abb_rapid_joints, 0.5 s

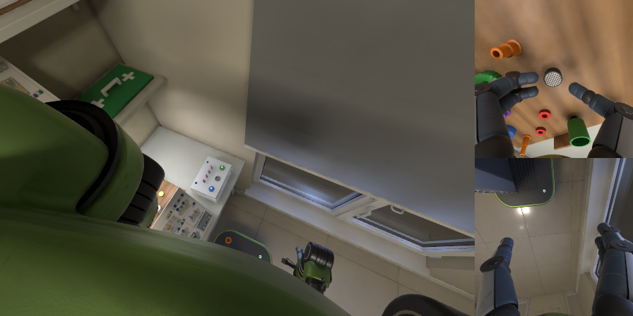R joints -1 -38 112 0 -108 1, 152 -219 119, 11 0 -99, 99 0 11, 126, tips 0 -75 146, 12 74 147, -12 74 147. L joints 101 16 47 -28 -93 -41, -43 586 36, 0 -1 -100, -59 -81 0, 42, tips 0 30 129, 12 -29 131, -12 -29 130. Torso joints 833. Base. Head 25 62. Camera 88 29 1040, 43 20 -88, 42 -91 0
T_ROB_R: MoveAbsJ [-0.8,-38.0,112.4,0.3,-108.2,0.5], vmax, fine, tool0;
T_ROB_R: g_MoveTo 126.1;
T_ROB_R: Set_thumb [0.0,-74.9,145.6];
T_ROB_R: Set_index [11.5,73.7,146.7];
T_ROB_R: Set_middle [-11.5,73.7,146.7];
T_ROB_L: MoveAbsJ [100.9,16.2,47.2,-27.9,-93.2,-40.9], vmax, fine, tool0;
T_ROB_L: g_MoveTo 41.7;
T_ROB_L: Set_thumb [0.0,29.7,129.4];
T_ROB_L: Set_index [11.5,-29.1,130.7];
T_ROB_L: Set_middle [-11.5,-29.1,130.5];
Set_torso [833.5];
Set_base [0.0,0.0,0.0];
Set_head [25.0,62.0];

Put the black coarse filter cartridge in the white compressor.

T_ROB_R: Set_index [11.5,73.6,146.8];
T_ROB_R: Set_middle [-11.5,73.6,146.8];
T_ROB_L: MoveAbsJ [100.9,20.1,36.7,-27.9,-87.1,-37.8], vmax, fine, tool0;
T_ROB_L: g_MoveTo 41.6;
T_ROB_L: Set_thumb [0.0,29.6,129.2];
T_ROB_L: Set_index [11.5,-29.2,130.6];
T_ROB_L: Set_middle [-11.5,-29.1,130.4];
Set_base [0.1,0.1,0.0];
